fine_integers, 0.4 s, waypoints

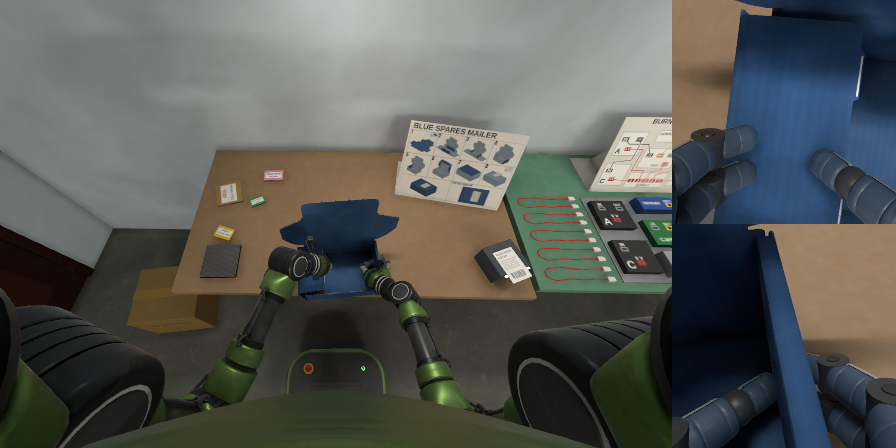R 470 -142 846, 75 -8 -66, -4 -100 8, 3, tips 0 -11 142, 12 10 146, -12 10 146. L 410 78 932, 26 16 -95, 13 -98 -12, 32, tips 0 25 145, 12 -24 147, -12 -24 147. Base. Head 0 60. Camera 96 1 1771, 50 0 -87, 0 -100 0
47030,-14199,84558,27839,-24,12603,314,0,-1056,14174,1151,951,14590,-1152,986,14574,41030,7837,93233,-29663,-1729,-4127,3188,0,2489,14510,1152,-2438,14675,-1151,-2381,14656,0,0,0,-15,10488

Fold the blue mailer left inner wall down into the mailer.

46843,-14152,83898,27874,73,12950,0,0,298,13568,1152,-745,13866,-1151,-619,13863,41170,9189,91634,-30383,-1545,-4244,6007,0,4468,14486,1151,-3629,14664,-1151,-3620,14654,4,0,-3,-21,10487
